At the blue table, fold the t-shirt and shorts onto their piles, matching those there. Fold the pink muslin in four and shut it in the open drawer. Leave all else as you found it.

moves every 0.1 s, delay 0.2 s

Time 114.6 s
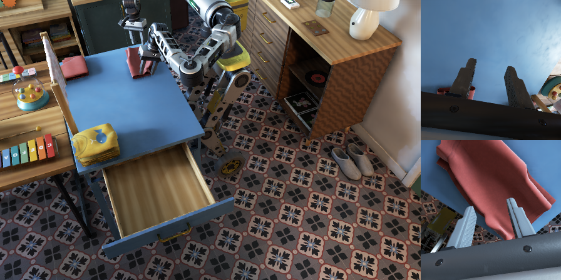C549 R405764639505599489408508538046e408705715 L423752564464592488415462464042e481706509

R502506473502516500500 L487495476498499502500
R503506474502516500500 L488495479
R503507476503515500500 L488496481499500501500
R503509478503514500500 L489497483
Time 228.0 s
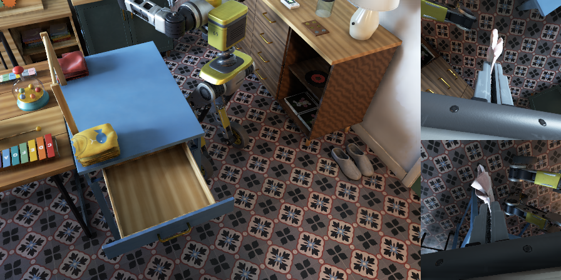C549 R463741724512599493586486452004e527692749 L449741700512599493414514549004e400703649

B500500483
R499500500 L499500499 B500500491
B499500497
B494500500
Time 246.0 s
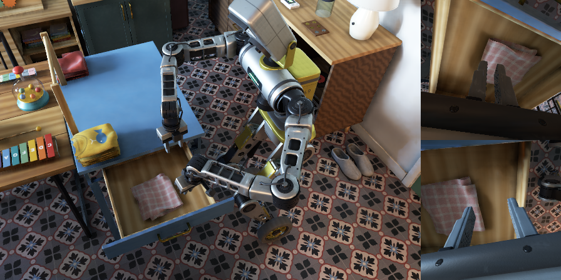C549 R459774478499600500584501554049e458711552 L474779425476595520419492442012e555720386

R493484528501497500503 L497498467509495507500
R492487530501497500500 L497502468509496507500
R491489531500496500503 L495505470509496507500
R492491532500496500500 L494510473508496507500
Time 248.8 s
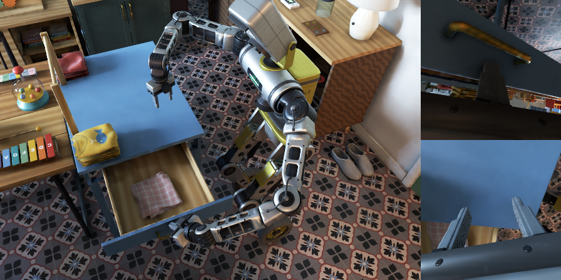C549 R446761528500600500573500568061e466707597 L459802405441563550436500424000e556739392

L493500516
L492500516
L492500518
L491500519
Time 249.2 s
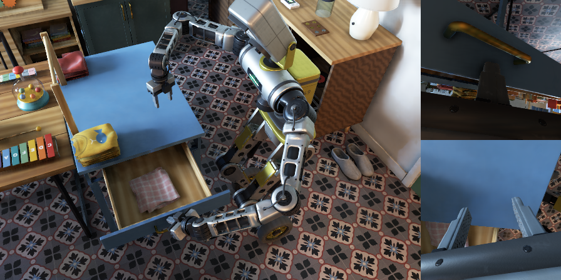C549 R446761528500600500573500568061e466707597 L456802411441564550436500424000e554739392

L491500520
L491500520
L491500520
L491500521
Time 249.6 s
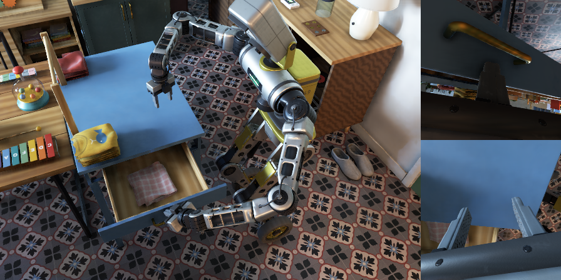C549 R446761528500600500573500568061e466707597 L452802419441564550436500423000e551739393

L490500522e489497503
L490500523
L490500522
L490500522
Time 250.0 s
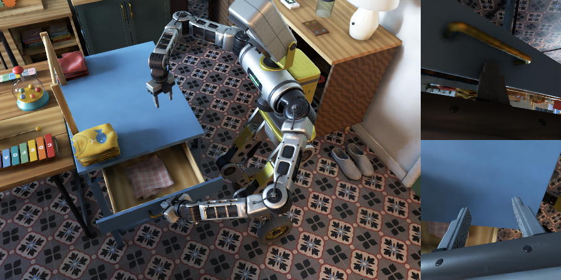C549 R446761528500600500573500568061e466707597 L448802428441564550436500423000e547739394

L490500523
L490499523
L491499523
L490499523
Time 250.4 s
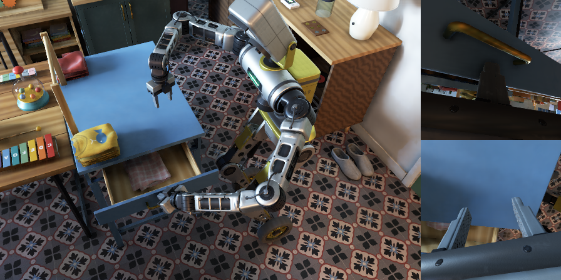C549 R446761528500600500573500568061e466707597 L444802438441564550436500423000e542739397

L490499523
L491500522e484496507
L491500522
L491499522
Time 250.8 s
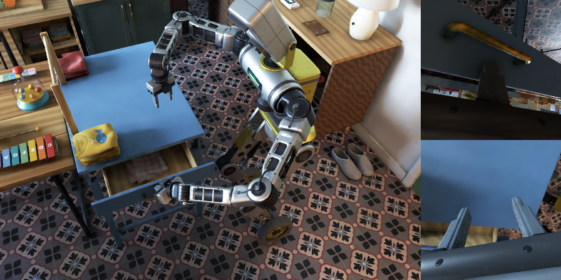C549 R446761528500600500573500568061e466707597 L440802448441564550436500423000e535738400

L491499521
L491500521
L491500520
L492500519
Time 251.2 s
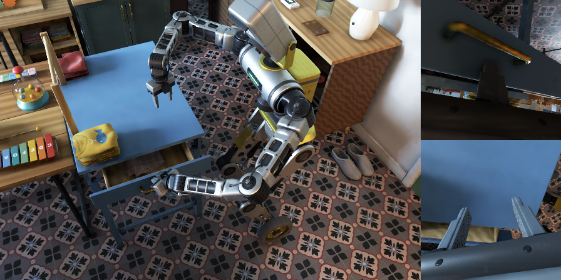C549 R446761528500600500573500568061e466707597 L436802457441564550436500423000e529737403

L492499519
L493499518
L493499517
L493499517e487495510
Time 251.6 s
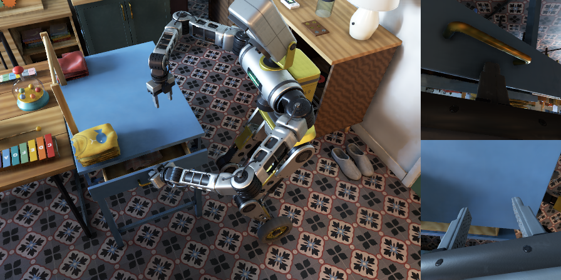C549 R446761527500600500573500568061e466707597 L433802464441564550436500423000e525736407

L493499516
L494499515
L495499513
L495499512
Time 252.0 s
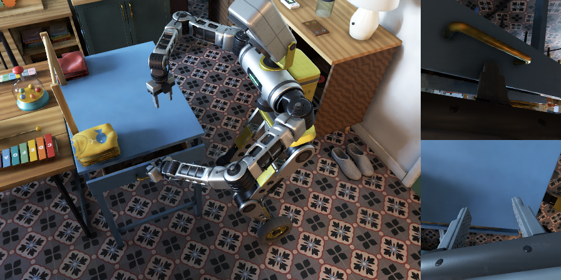C549 R446761528500600500573500568061e466707597 L430802471441564550436500423000e518734412

L495499512
L496499510
L498499506
L499499503
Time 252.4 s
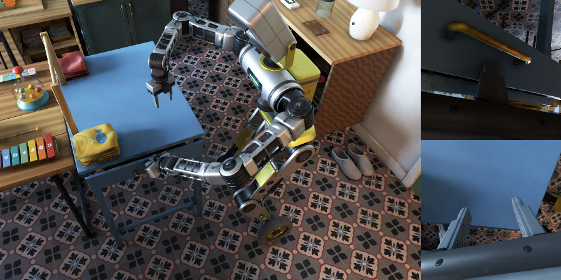C549 R446761528500600500573500568061e466707597 L428802476441564550436500424000e515733416

hold
hold
L499500503
L498500506
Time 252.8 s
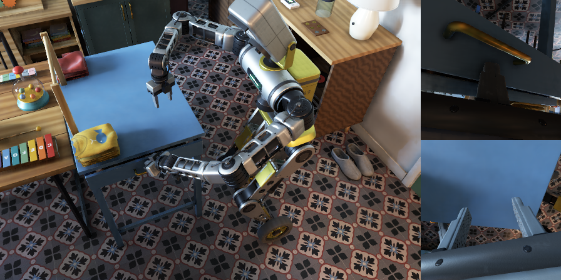C549 R446761527500600500573500568061e466707597 L428802477441564550435500424000e515733416

L497500508
L497500508
L497500507
L497500507
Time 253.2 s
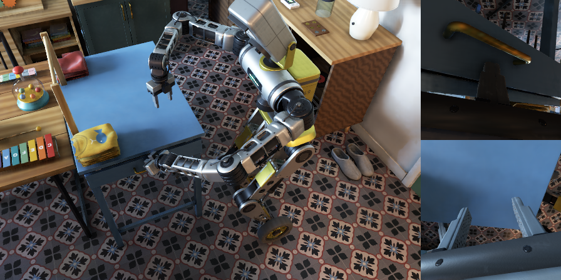C549 R446761528500600500573500568061e466707597 L427802479441563550436500424000e513733418

L498501506
L498501505
L498501504
L498501505
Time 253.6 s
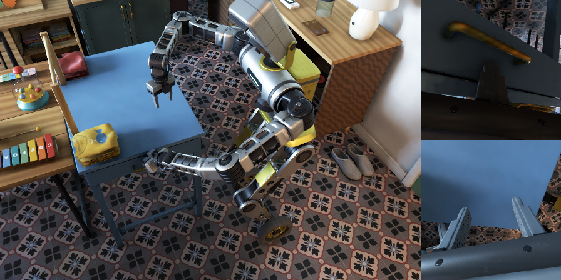C549 R446761528500600500573500568061e466707597 L426802481441563550436500424000e512734420

L498501506
L498501507
hold
hold
